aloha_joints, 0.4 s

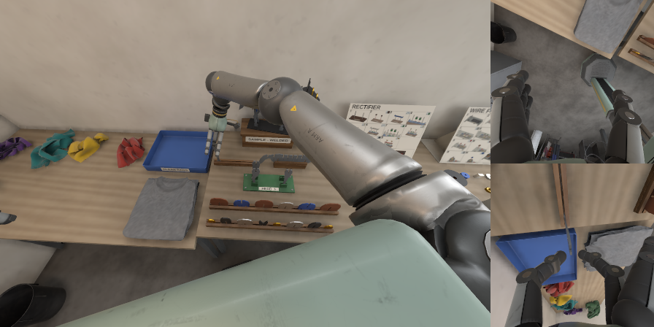R joints 91 -4 -130 31 -55 47 -22, 702 -33 181, -4 27 -96, -95 29 13, 18, tips 0 -19 145, 23 103 129, 0 17 146, -23 103 129. L joints 15 135 -4 125 -72 42 -146, 340 448 459, 0 0 -100, 0 -100 0, 126, tips 0 76 145, 23 -74 147, 0 -74 147, -23 -74 147. Torso joints 886. Base. Head -16 53. Camera 127 -16 754, 57 -17 -80, -28 -96 0
[0.254, 2.356, -0.074, 2.183, -1.254, 0.740, -2.540, 1.00, 0.000, 0.076, 0.145, 0.023, -0.074, 0.147, 0.000, -0.074, 0.147, -0.023, -0.074, 0.147, 1.596, -0.067, -2.267, 0.546, -0.957, 0.823, -0.387, 0.14, 0.000, -0.019, 0.145, 0.023, 0.103, 0.129, 0.000, 0.017, 0.146, -0.023, 0.103, 0.129, 0.886, 0.000, 0.000, 0.000, -0.281, 0.931]

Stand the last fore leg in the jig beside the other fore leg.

[0.254, 2.355, -0.077, 2.180, -1.254, 0.740, -2.545, 1.00, 0.000, 0.076, 0.145, 0.023, -0.074, 0.147, 0.000, -0.074, 0.147, -0.023, -0.074, 0.147, 1.598, -0.066, -2.266, 0.551, -0.952, 0.814, -0.381, 0.15, 0.000, -0.019, 0.145, 0.023, 0.103, 0.129, 0.000, 0.018, 0.146, -0.023, 0.103, 0.129, 0.886, 0.000, 0.000, 0.000, -0.279, 0.930]
